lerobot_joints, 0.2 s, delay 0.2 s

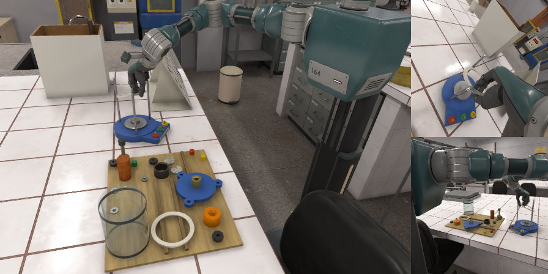R joints 83 73 -94 103 50 -92 108, 501 -446 187, -1 0 -100, 25 -97 0, 7, tips 15 35 124, 24 56 125, 7 58 125, -10 43 57, -22 41 51. Torso joints 811. Base. Camera 785 511 644, -43 -72 -55, -87 49 4
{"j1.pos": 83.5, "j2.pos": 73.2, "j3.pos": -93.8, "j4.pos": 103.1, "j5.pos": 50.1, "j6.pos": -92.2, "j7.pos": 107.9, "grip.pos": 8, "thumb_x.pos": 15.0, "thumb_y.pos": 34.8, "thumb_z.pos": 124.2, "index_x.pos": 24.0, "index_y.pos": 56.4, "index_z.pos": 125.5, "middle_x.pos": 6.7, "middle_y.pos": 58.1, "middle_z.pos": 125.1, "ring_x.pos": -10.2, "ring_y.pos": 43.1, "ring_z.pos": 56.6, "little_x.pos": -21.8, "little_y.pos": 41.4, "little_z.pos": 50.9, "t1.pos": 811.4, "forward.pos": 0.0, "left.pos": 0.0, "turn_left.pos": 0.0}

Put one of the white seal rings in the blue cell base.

{"j1.pos": 76.5, "j2.pos": 69.6, "j3.pos": -99.4, "j4.pos": 98.1, "j5.pos": 45.6, "j6.pos": -82.8, "j7.pos": 114.9, "grip.pos": 0, "thumb_x.pos": 17.1, "thumb_y.pos": 45.9, "thumb_z.pos": 121.2, "index_x.pos": 23.0, "index_y.pos": 50.5, "index_z.pos": 123.5, "middle_x.pos": 5.9, "middle_y.pos": 53.9, "middle_z.pos": 124.0, "ring_x.pos": -10.2, "ring_y.pos": 43.0, "ring_z.pos": 55.6, "little_x.pos": -21.4, "little_y.pos": 41.4, "little_z.pos": 50.8, "t1.pos": 814.8, "forward.pos": -0.1, "left.pos": 0.0, "turn_left.pos": 0.0}
